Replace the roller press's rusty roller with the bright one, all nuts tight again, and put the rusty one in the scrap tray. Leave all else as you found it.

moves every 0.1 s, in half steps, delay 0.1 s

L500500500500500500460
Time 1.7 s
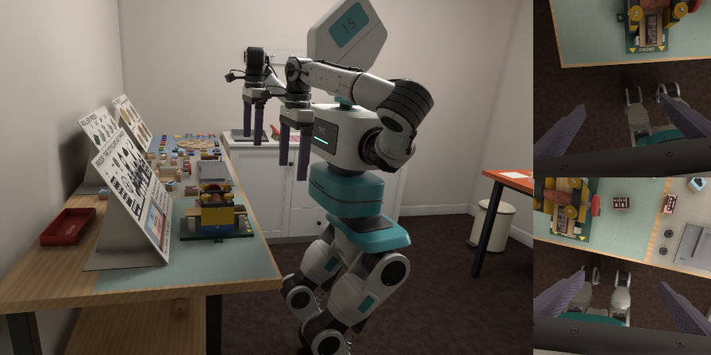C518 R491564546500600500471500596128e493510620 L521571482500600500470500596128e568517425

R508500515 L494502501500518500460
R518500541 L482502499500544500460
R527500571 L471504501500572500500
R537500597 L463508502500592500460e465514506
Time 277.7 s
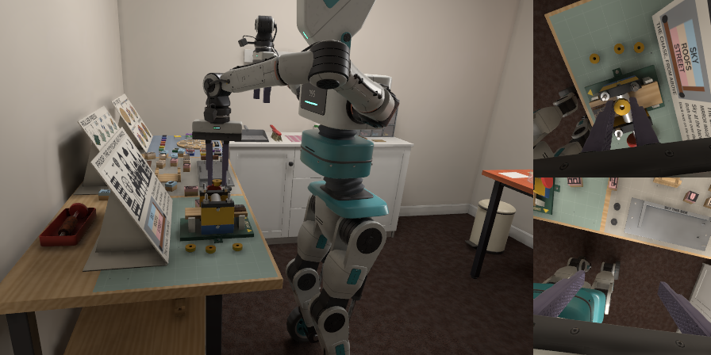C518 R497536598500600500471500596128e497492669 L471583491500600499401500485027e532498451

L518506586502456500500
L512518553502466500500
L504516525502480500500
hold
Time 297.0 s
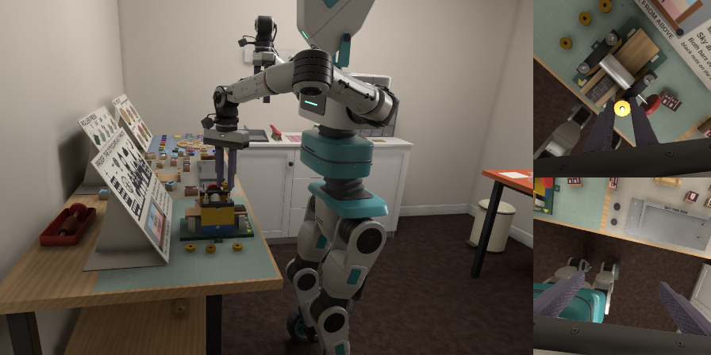C518 R497536598500600500471500596128e498492669 L473592504500600500419500558025e526505453

L504500499500620498500e499512496
L504500499500620498500
L504500499500620498500
L505500497500620500500e501514494
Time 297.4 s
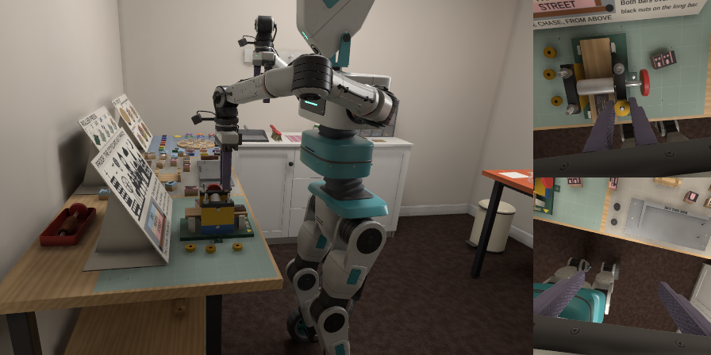C518 R497536598500600500471500596128e498492669 L473592504500600500494500600025e525509452

L505500497498620500500
L505500497498620498500
L505500495498620498500e501510496
L505500495498620500500
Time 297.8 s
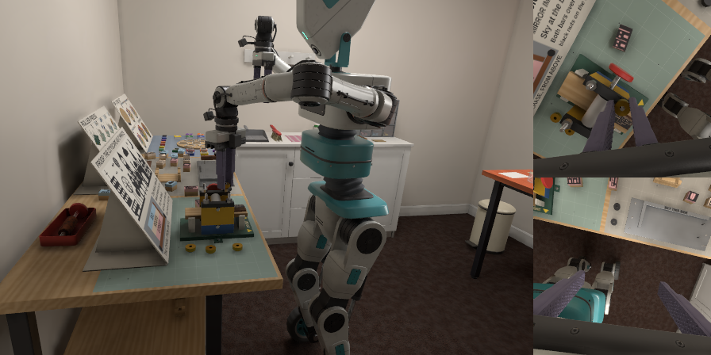C518 R497536598500600500471500596128e498492669 L473593505500600500574500567025e525511451

L505500495498620500500e503508494
L503500494498620500500
L503500494498620500500e500508498
L503500494498620500500
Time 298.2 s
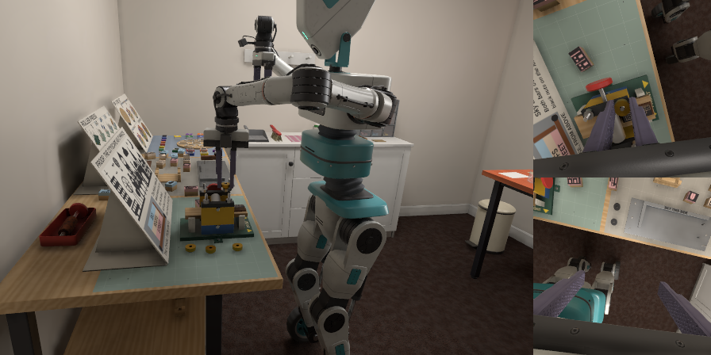C518 R497536598500600500471500596128e497492669 L474593505500600500600500494025e525513451

L501500494498620500500e500506498
L501500494500620500500
L501500494500620500500
L501500496500620500500e500506498
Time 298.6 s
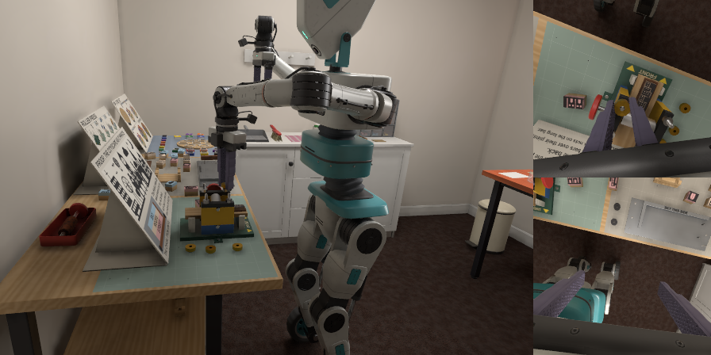C518 R497536598500600500471500596128e497492669 L474593505500600500558500418025e525515450

L501500496500612500515
L501500496500570500500
L501500496500526500500
hold
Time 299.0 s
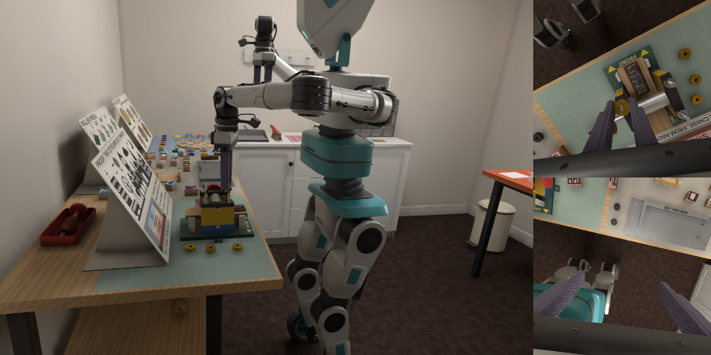C518 R497536598500600500471500596128e497492669 L474593504500600500486500401039e525517450

L500500500500492500500
L498500502500450500500
L498500502500406500500e500492502
L500500500500386500500
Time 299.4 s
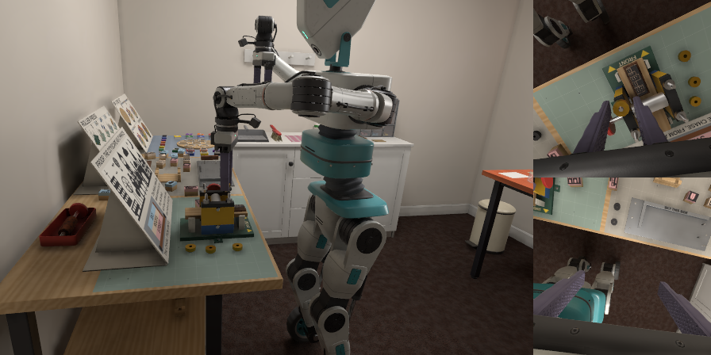C518 R497536598500600500471500596128e497492669 L474593504500600500511500401040e525516450

L500500500500382500500e499486504
L500500500498382500500
L500498500498382500500
L500500500500382500500e502490500
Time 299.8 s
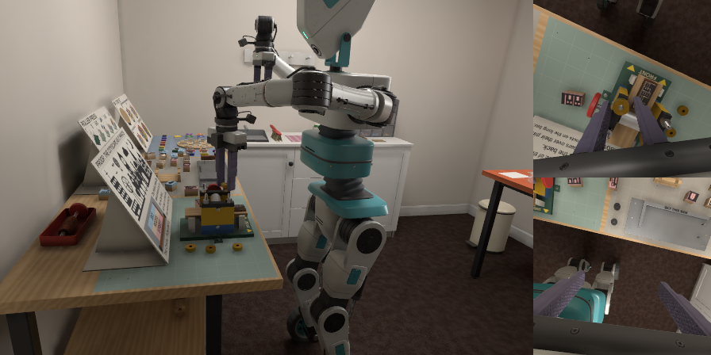C518 R497536598500600500471500596128e497492669 L474593504501600499584499446040e525514451

L500500500500382502500
L500500500500382500500
L500500500500380500500e499488504
L500500500500380500500
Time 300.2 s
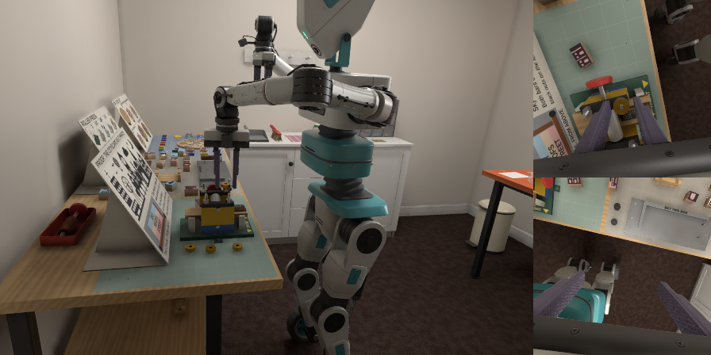C518 R497536598500600500471500596128e497492669 L474593504500600500595500533040e525512451

L500498500500382500500
L500500500500382500500e499486506
L500500500500382500500
L500500500500382500500
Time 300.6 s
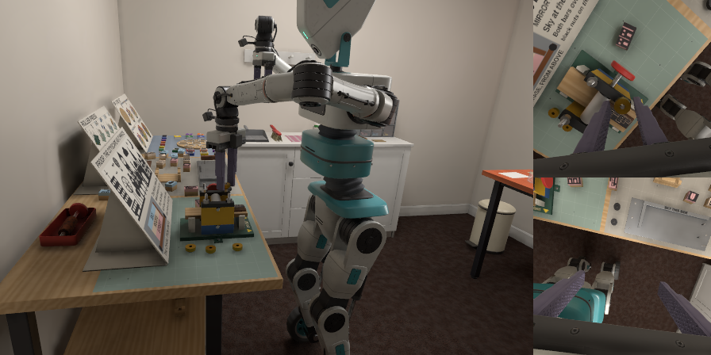C518 R497536598500600500471500596128e497492669 L474593504500600500533500594040e525509452

L500500500500382500500e501484504
L500500500500382500500
L500500500500382500500
L500500500500382500500e499484508
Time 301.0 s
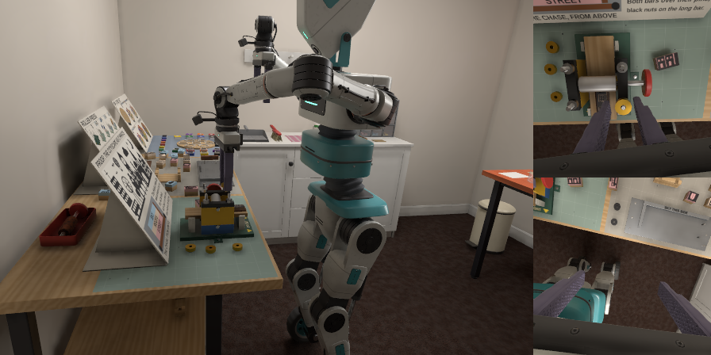C518 R497536598500600500471500596128e497492669 L474593504500600500447500585040e525507453

L500500500500382500500
L500500500500382500500
L500500500500382500500e501482508
L500500500500382500500
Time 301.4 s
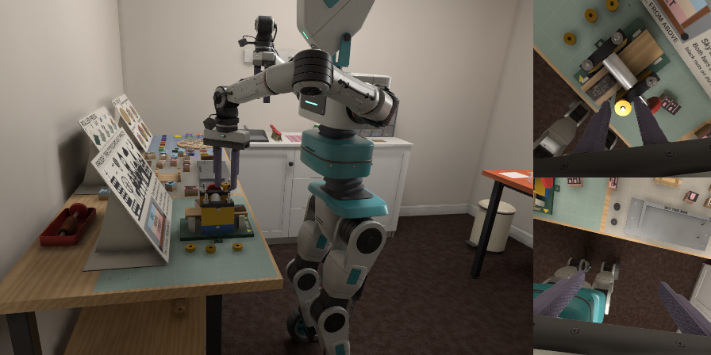C518 R497536598500600500471500596128e497492669 L474593504500600500401500511040e525503455

L500498500500388500460
L502500500500426500500e501486506
L500500500500470502500
L500500500500492500500
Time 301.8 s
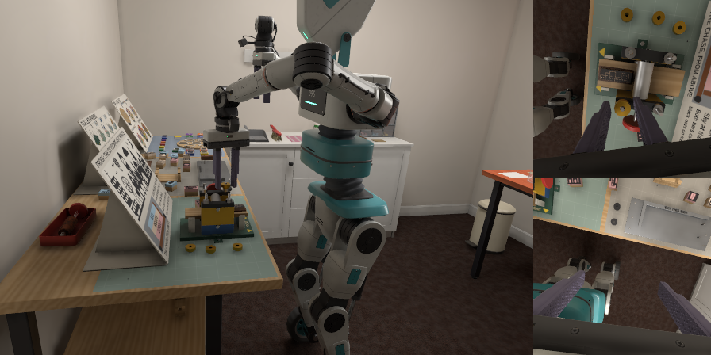C518 R497536598500600500471500596128e497492669 L474593504501600500414500449040e525500456

L500500500
hold
hold
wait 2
L500500500500550500500
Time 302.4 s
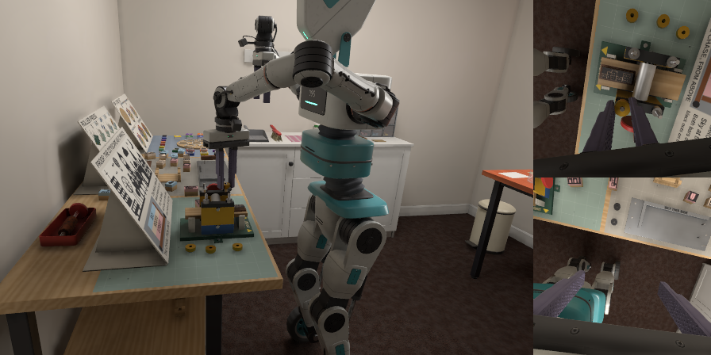C518 R497536598500600500471500596128e497492669 L474593504501600500416500446025e526500456

L500500500500600500500
L500500500500616500500e499516492
L502500502500618500500
L502500502500618500500e501512494
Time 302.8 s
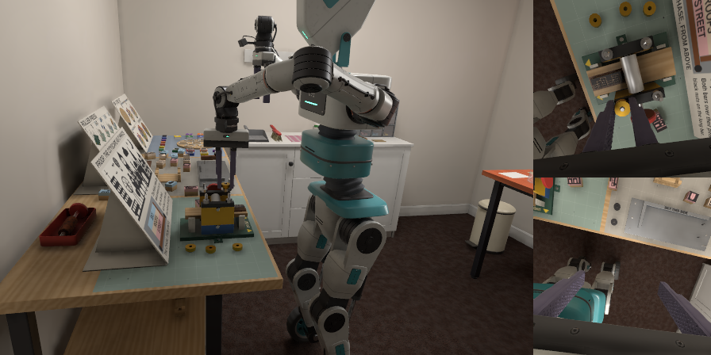C518 R497536598500600500471500596128e497492669 L474593504500600499401500513025e525504454

L504500501500618498500
L504500501500618498500
L506500501500618498500e501514492
L506500499500618498500
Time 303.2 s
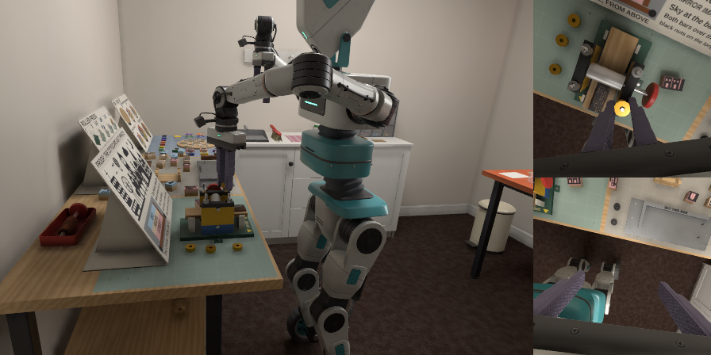C518 R497536598500600500471500596128e498492669 L473593504500600499439500579025e525507453

L506500499500618498500e501512494
L506500499500618498500
L507500497500618498500
L507500497500618498500e501510496
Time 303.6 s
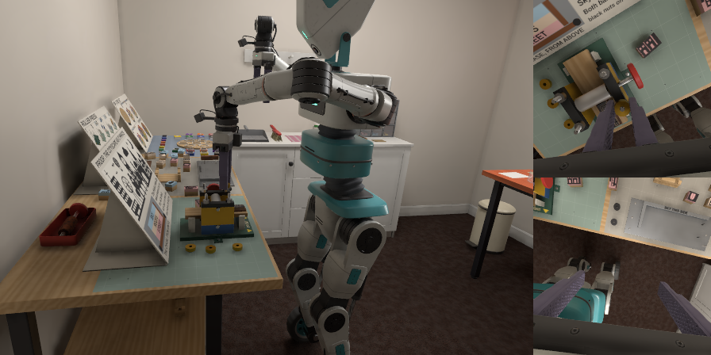C518 R497536598500600500471500596128e497492669 L473593505500600500535500594025e525511452

L507500495498618498500
L505500495498618498500
L505500493498618498500e500508498
L505500493498618500500e503504496
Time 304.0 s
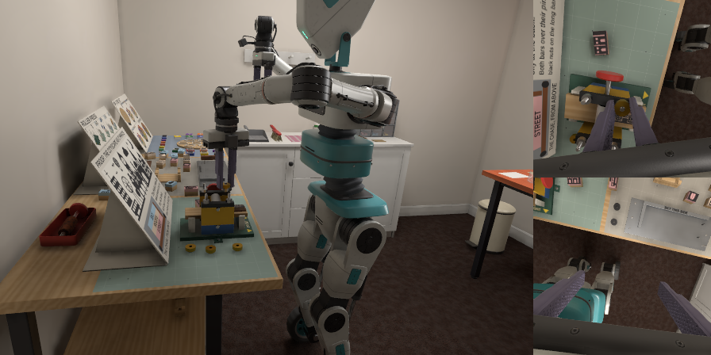C518 R497536598500600500471500596128e497492669 L473593505500600500591500542025e525513451

L503500492498618500500e503504496
L503500492498618500500e500508498
L501500492498618500500e498510500
L501500492498616500500e500508498
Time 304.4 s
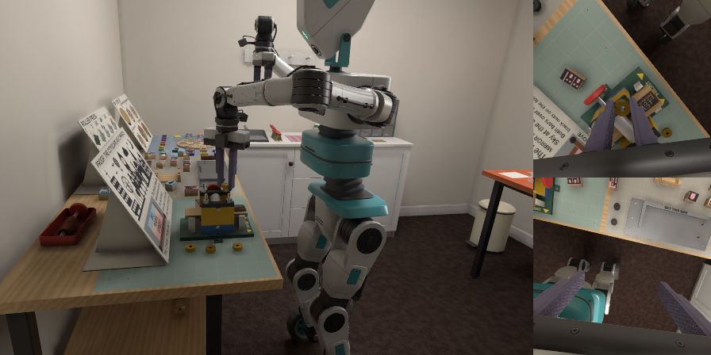C518 R497536598500600500471500596128e498492669 L474593505500600500589500455025e525514451

L499500494498616500500e500506498
L499500494500618500500
L499500496500610500500
L499500496500568500500
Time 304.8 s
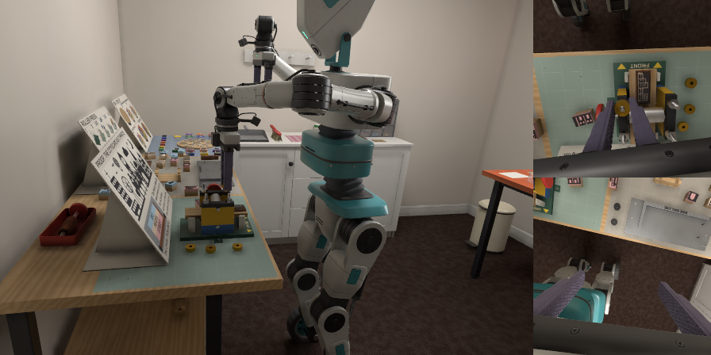C518 R497536598500600500471500596128e497492669 L474593504501600500511500401025e525517450

L499500496500524500500
hold
hold
L498500498500530500500e500494502
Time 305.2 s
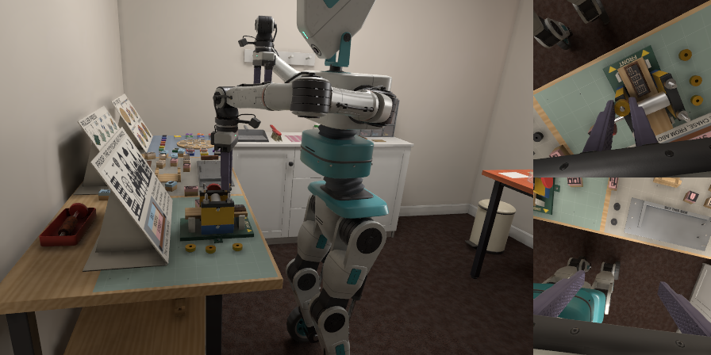C518 R497536598500600500471500596128e497492669 L474593504501600500491500400025e525517450

L498500498500556500500
L498500498500542500500
hold
hold
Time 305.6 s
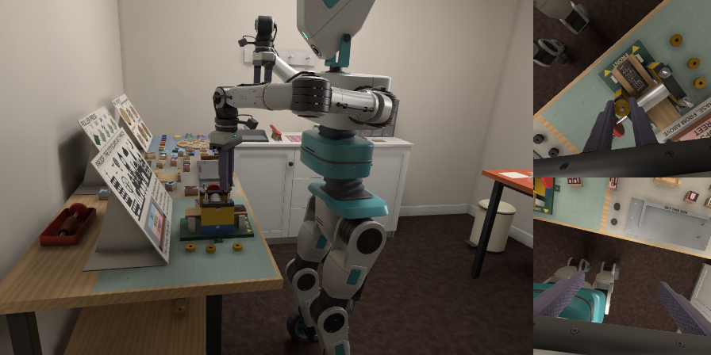C518 R497536598500600500471500596128e497492669 L474593504501600500466500406025e525517450

L498500498500504502517
hold
hold
L498500498498502500500
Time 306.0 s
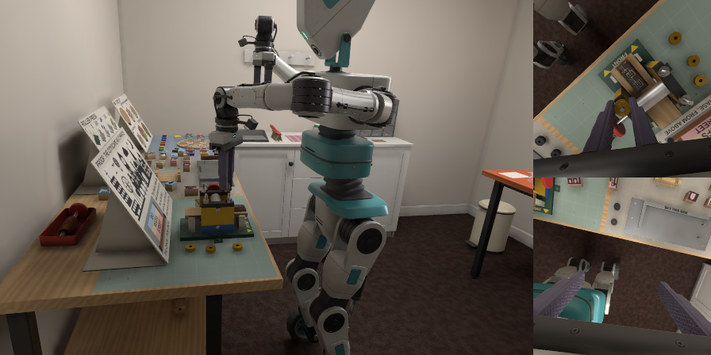C518 R497536598500600500471500596128e498492669 L474593504500600500465500406025e525517450

L500500500
hold
hold
hold
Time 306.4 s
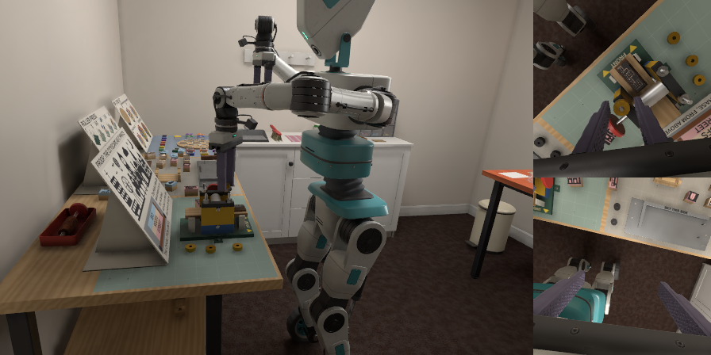C518 R497536598500600500471500596128e497492669 L474593504501600499464500407042e525517450

L500474500
L499452496500492500500
L490452474500454500500e513474492
L480466448500412500500e518478487
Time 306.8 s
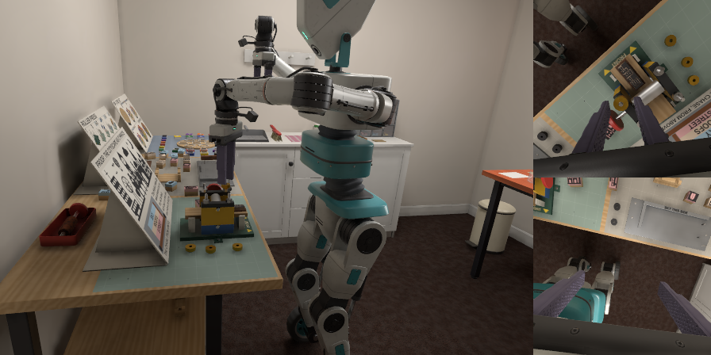C518 R497536598500600500471500596128e497492669 L474586503500600499471500404042e526515450

L470482424500390500500e521486483
L464494409500384500500e521496481
L463500403500384500500e517502484
L463502403498384500500e512502490
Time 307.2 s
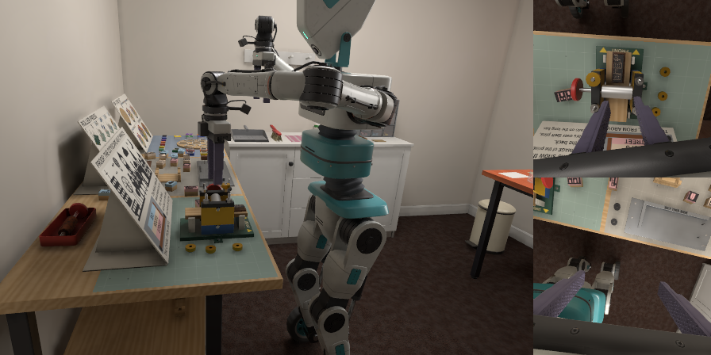C518 R497536598500600500471500596128e497492669 L466583483501600500560500420042e531512446

L464508409498384502500e505502495
L467520418498384502500e503508496
L474546435498384502500e492520501
L481572452498384500500e491526503
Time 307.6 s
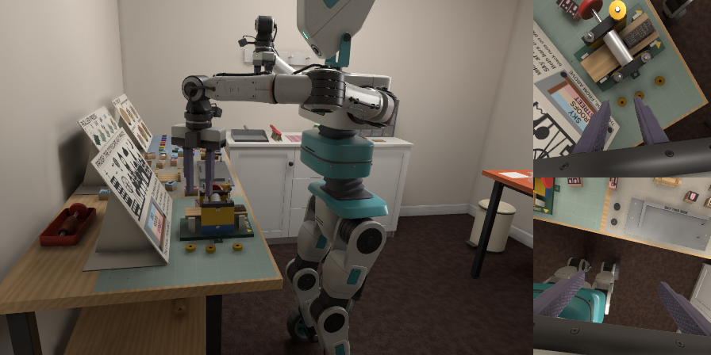C518 R497536598500600500471500596128e498492669 L459588465501600500600499497042e531514445

L485590465498384500500
L488594472498386502500
L491580478498404502500
L494558485500430502500
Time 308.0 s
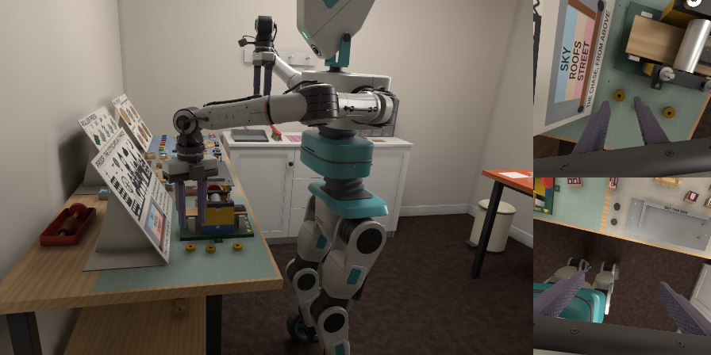C518 R497536598500600500471500596128e498492669 L457605459501600500575500566042e529521446

L497532491500462502500e493512503
Le498496502
hold
L500498502500500500500
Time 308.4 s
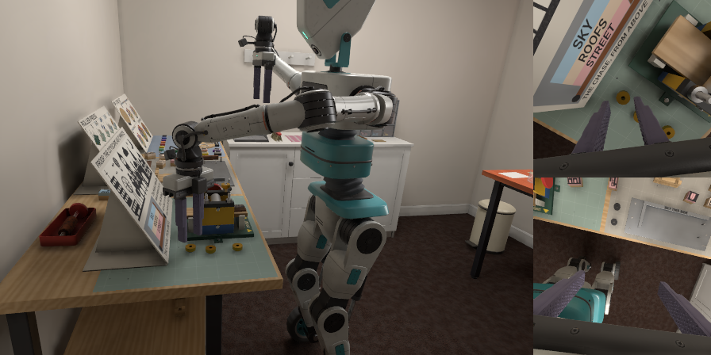C518 R497536598500600500471500596128e497492669 L456611457500600500557500582042e528524447

L500500500
L500504500
L500524502
L499544504
L499546504
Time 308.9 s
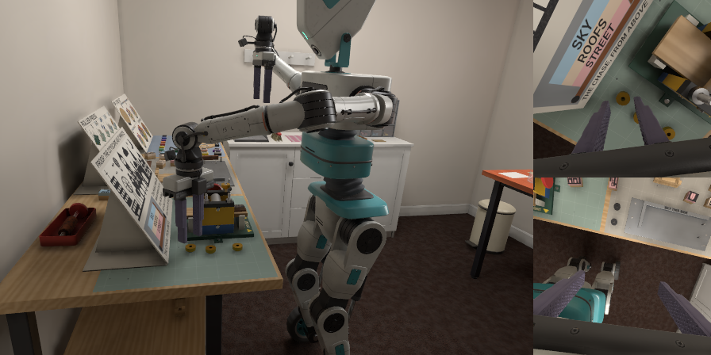C518 R497536598500600500471500596128e498492669 L456613457500600500557500582042e527525447

L500536502
L500518500
L500506500
hold
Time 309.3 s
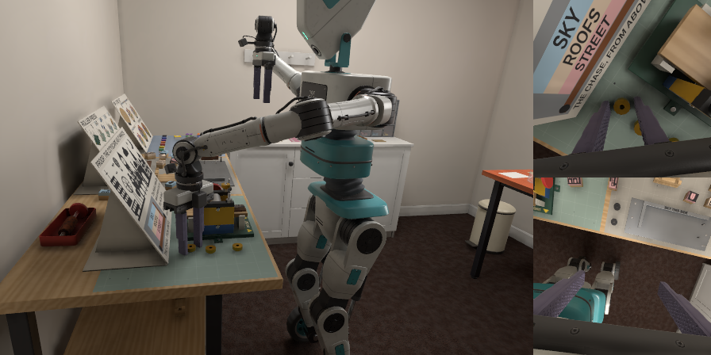C518 R497536598500600500471500596128e498492669 L456621458501600500557500582042e526530448

L500500500500500500460
L500500500500500500460
L500500500500500500460
L500500500500500500460
hold
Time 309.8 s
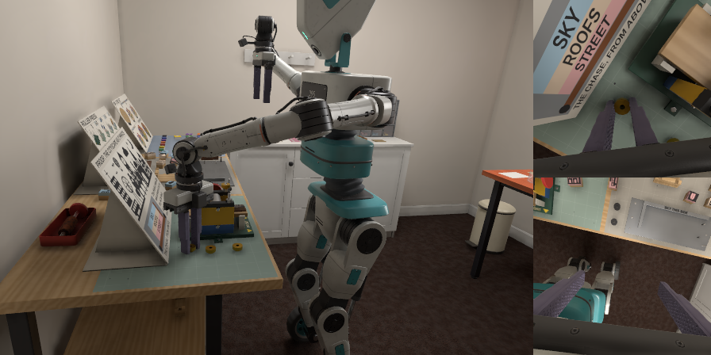C518 R497536598500600500471500596128e498492669 L456621458500600500557500582025e526530448

hold
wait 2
L500472500500486500500
L500442500500468500500
L501424504500436500500e509454493
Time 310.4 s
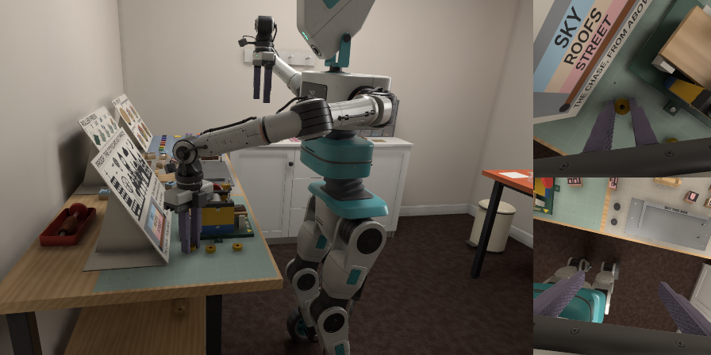C518 R497536598500600500471500596128e498492669 L456617458500600499551500586025e527527447

L504422511500406500500
L504426513500392500500
L504434513500388500500e504462501
L504436513500386500500e501460504
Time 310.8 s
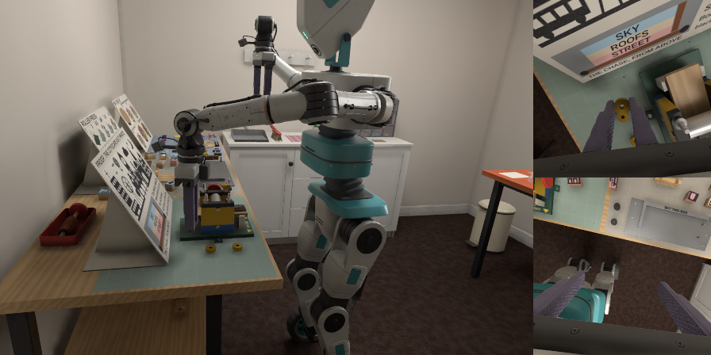C518 R497536598500600500471500596128e497492669 L456602460500600499493501600025e529519446

L506436515502388500500e506460503
L509442522502388500500e503464505
L510452528500386500500e503466507
L514466541500386500500e503470507
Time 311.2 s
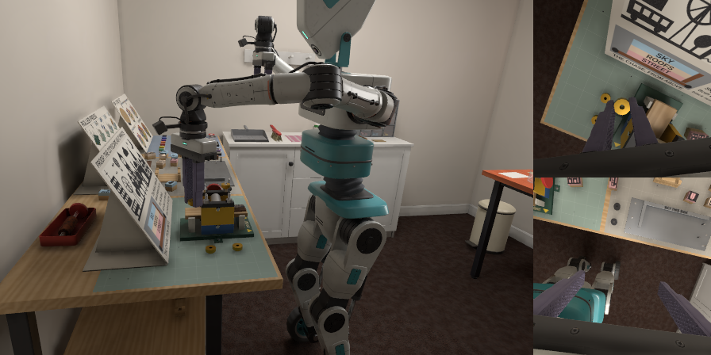C518 R497536598500600500471500596128e497492669 L458587464500600500414500551025e530509447

L518476552500388500500e503474507
L521486556500388500500e500472510
L520492554502390500500e500470512
L512506536502408500500e499484508
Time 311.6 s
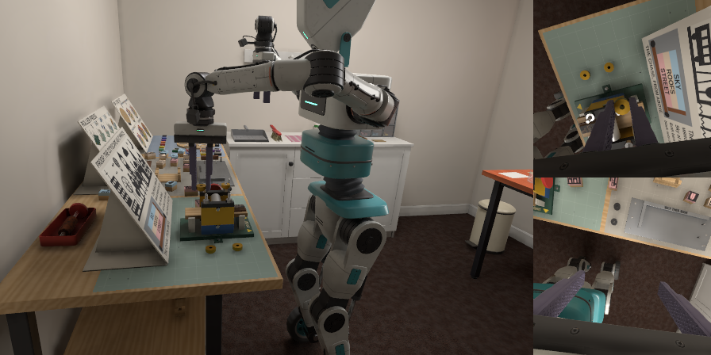C518 R497536598500600500471500596128e497492669 L461583474500600499402500479025e531504449

L505518517500434500500
L501516504500464500500
L500506500
hold
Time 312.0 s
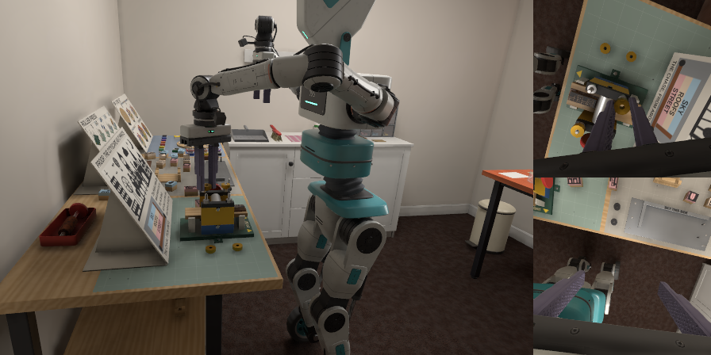C518 R497536598500600500471500596128e497492669 L463585479500600499425500434025e530502450

L500498500500500500500
hold
L500500500
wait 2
L500514502
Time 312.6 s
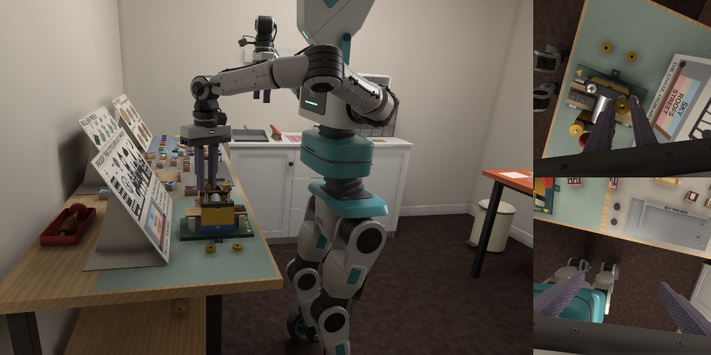C518 R497536598500600500471500596128e497492669 L463585479500600499426500433025e530502450

L497528504
L497530504
L498526500500506500500
L500516500500538500500
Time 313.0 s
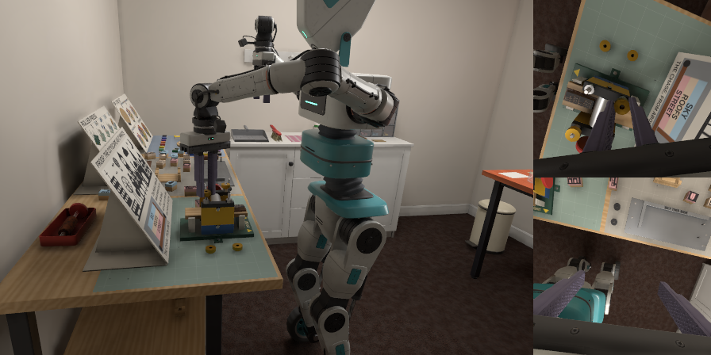C518 R497536598500600500471500596128e497492669 L463591479501600499425500434025e529504450

L502504500502566500500e501508496
L500502500502550500500
hold
L500502500500504500500
